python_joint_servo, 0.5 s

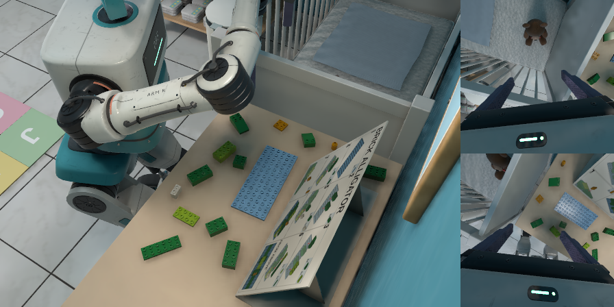R joints 111 4 -84 89 -69 97 -92, 370 53 232, 0 0 -100, 0 -100 0, 128. L joints 137 53 -130 94 116 -89 31, 461 340 209, 0 0 -100, 0 -100 0, 128. Torso joints 247. Base. Camera 416 -798 977, -8 60 -79, 100 9 -4
right.servo_j([1.942, 0.069, -1.467, 1.555, -1.197, 1.699, -1.612])
right.gripper.move(0.128)
left.servo_j([2.387, 0.931, -2.267, 1.644, 2.026, -1.548, 0.541])
left.gripper.move(0.128)
torso.move(0.247)
base.move(0.000, 0.000, 0.000)

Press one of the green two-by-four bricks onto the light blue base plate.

right.servo_j([1.943, 0.073, -1.467, 1.560, -1.198, 1.698, -1.611])
left.servo_j([2.385, 0.928, -2.266, 1.644, 2.025, -1.544, 0.543])
base.move(-0.001, 0.000, -0.160)
